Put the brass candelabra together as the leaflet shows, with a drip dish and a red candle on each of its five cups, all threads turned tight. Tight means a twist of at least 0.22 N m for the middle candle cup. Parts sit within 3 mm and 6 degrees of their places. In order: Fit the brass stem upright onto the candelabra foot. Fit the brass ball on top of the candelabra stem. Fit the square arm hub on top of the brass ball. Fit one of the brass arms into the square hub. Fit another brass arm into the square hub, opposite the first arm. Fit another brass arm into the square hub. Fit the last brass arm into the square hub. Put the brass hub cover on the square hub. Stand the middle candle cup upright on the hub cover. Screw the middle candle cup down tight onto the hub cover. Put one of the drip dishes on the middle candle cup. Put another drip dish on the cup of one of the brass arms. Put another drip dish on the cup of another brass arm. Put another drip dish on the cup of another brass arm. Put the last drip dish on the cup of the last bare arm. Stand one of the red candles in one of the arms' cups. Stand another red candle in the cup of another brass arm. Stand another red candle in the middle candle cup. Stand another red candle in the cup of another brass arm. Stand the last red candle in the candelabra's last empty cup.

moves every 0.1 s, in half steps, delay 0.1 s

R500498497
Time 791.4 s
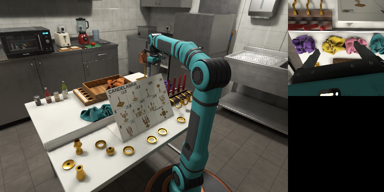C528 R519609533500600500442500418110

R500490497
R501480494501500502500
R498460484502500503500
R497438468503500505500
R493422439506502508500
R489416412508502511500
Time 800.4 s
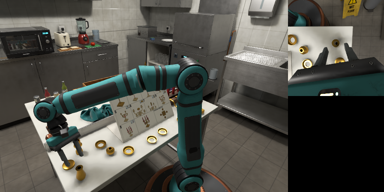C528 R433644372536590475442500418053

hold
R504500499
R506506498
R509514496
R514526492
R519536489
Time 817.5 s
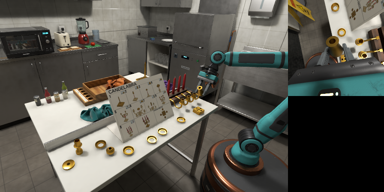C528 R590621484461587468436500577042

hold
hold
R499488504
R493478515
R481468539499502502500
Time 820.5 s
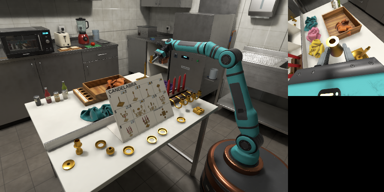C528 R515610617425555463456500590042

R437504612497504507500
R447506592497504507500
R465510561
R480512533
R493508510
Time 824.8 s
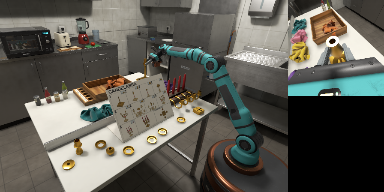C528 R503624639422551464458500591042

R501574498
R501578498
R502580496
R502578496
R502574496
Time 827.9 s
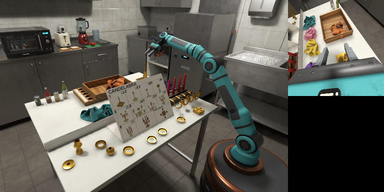C528 R508598632432560457447500585052

R501374406507482490500
R498392392507482490500
R497408380509482491500
R497426365509482492510
R498444355510482490500
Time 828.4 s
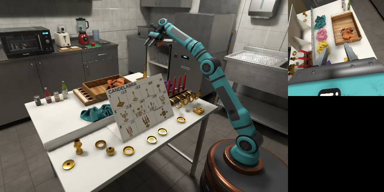C528 R507575612443567453437500577052

R498464347509480489500
R494482343511480488500
R493498340511478488500
R494508339511478489500
R493516341513478488500
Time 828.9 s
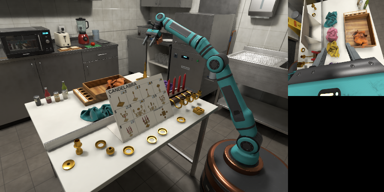C528 R506570580455575451426500567062

R491518342515478490500
R490518350515480490500
R490514363513482490500
R492512390510486493500
R494506421507488495500
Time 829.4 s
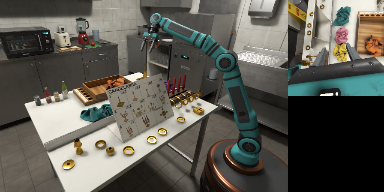C528 R504573548468583453417500556062

R496504454
R500500478502496499500
hold
hold
hold
hold
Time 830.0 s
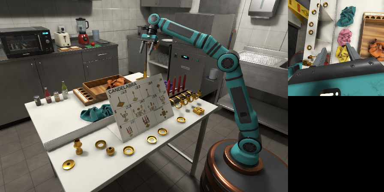C528 R503575540472584454415500552062

hold
hold
R506496501
hold
hold
R503498501
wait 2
R502498487502498499500
R498500471503496498500
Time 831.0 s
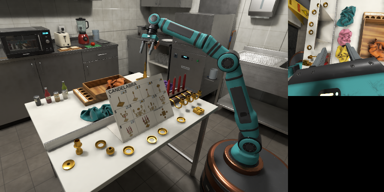C528 R503575540472584454415500552062

R494504440505492497500
R489510411509488495500
R482514383511482496500
R478516363515480494500
R474516351515478494500
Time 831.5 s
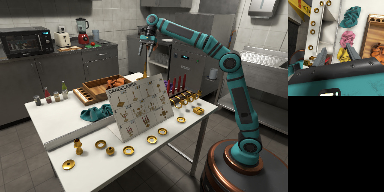C528 R501577527477587456411500546062

R471516349516478492500
R468516350516478493500
R465518352515478494500
R462518352516478496500
R461516353516478497500
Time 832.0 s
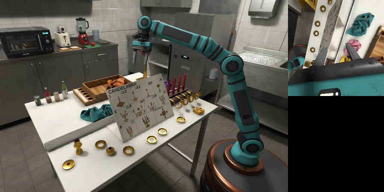C528 R494581496488593464405500532062

R460516351516480497500
R457518352515480496500
R454518355514480497500
R451520357514480497500
R451526358514480498500
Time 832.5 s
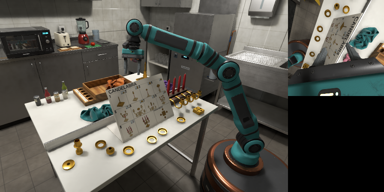C528 R485585464496597475401500517062

R452534359514482498500
R452546362512482499500
R455558365512482501500
R456574372512482501500
R460586381512484502500
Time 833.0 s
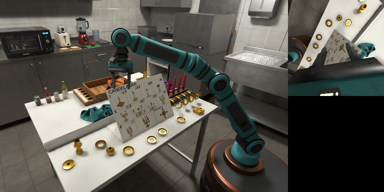C528 R474594435500599484400500503062

R464602394512486500500
R466614405510486500500
R473628421510486500500
R478636435510486503500
R484642453508488503500
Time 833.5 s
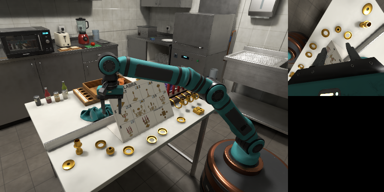C528 R465616412501600493400501492062

R490644463508490503500
R493638477506492501500
R498620488506494501500
R501590494
R502560498502498502500
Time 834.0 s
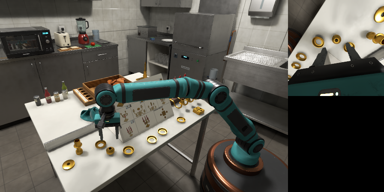C528 R462646405501600499401501484062

R504530499
hold
R502500500
hold
hold
hold
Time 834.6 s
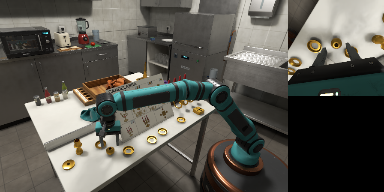C528 R462655404500600500401500484062

hold
R504494501
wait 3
R502496502
hold
hold
R500508500
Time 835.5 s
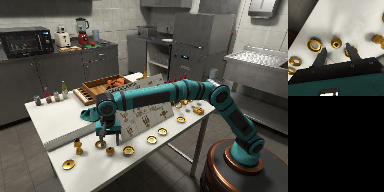C528 R462654405500600500401500484062

R500520498
R500534498
R502540500
R502538500
R502532500
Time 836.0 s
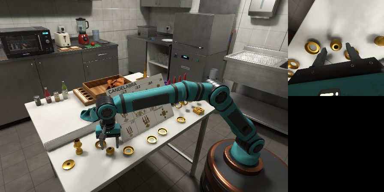C528 R462659404500600500401500484062

R502520500
hold
hold
hold
R502496500500500500460
R502496500500500500460
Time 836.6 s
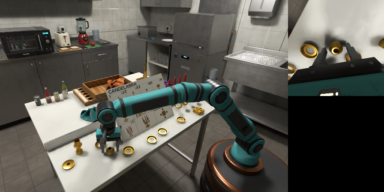C528 R462664404500600500401500484062

R502496500500500500460
R504496501500500500460
hold
hold
R502490500
R502480500
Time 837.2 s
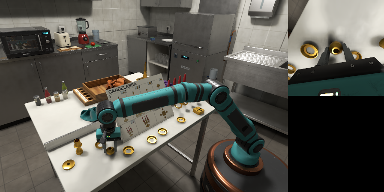C528 R462664404500600500401500484041

R502464500
R502448500
R502442500
R504446501
R504460501
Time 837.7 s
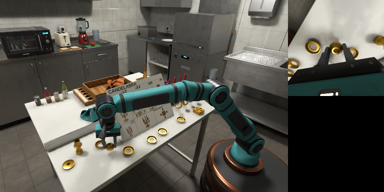C528 R462656404500600500401500484041

hold
R502488500
hold
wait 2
R502484500
R502468500
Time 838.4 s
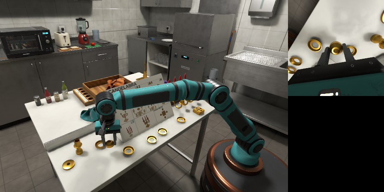C528 R462653405500600500401500484041

R504440503500502500500
R505412507500504500500
R508384515500506500500
R512364526500508500500
R516356541500510500500
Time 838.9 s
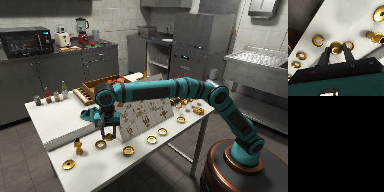C528 R462640405500600500401500485041

R521356553500512500500
R524364569500512500500
R528372581500514500500
R534382595500514500500
R538392604500516500500
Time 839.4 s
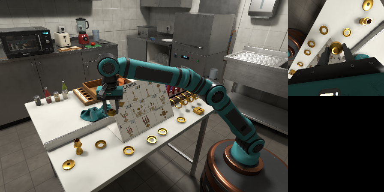C528 R466611417500600500400500494041

R542406616500516500500
R544416623502516500500
R547428632502516500500
R546438637502518500500
R548448640500518500500
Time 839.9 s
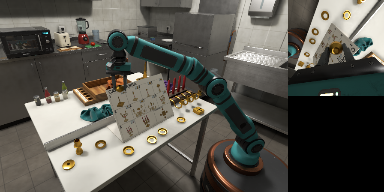C528 R473592441500600500400500505041

R550458640500518500500
R550464641500518500500
R550468643500516500500
R550474644502516500500
R550480645502516500500
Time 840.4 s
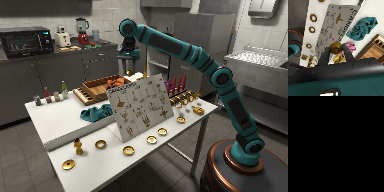C528 R483584471500600499402500518041

R551484647502516502500
R551490646500514502500
R551498646500514500500
R549510644502514499500
R546528637502512499500
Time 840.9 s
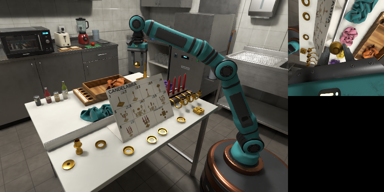C528 R493582502500600499404500529041

R543544623502510499500
R534560596500508500500
R525570570
R515564539503504501500
R510548520
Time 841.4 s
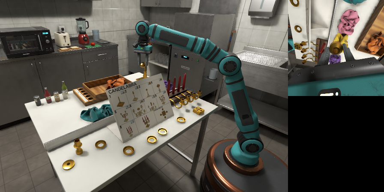C528 R500592526500600499407501536041

R507526506
hold
hold
hold
hold
